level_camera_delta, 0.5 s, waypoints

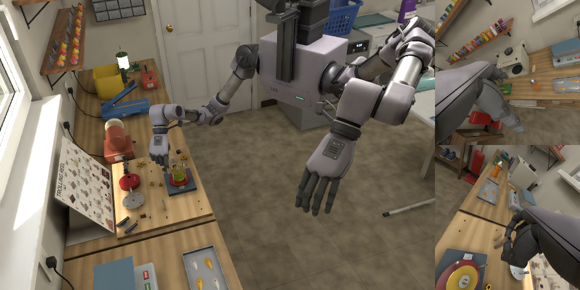R -281 932 1155, 0 100 -3, -4 -3 -100, 2, tips 15 33 108, 22 56 109, 5 44 64, -12 42 57, -28 39 52. L 186 571 589, 0 100 0, 69 0 72, 96, tips 15 12 123, 26 -105 124, 5 -106 125, -16 -106 122, -40 -102 103. Base. Camera 1127, -4 59 81, 100 7 0

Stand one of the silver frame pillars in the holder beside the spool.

R504492542500475499499t501503498i500497498m500500500r500500500l500500500 L500500500500500500500 B500500500
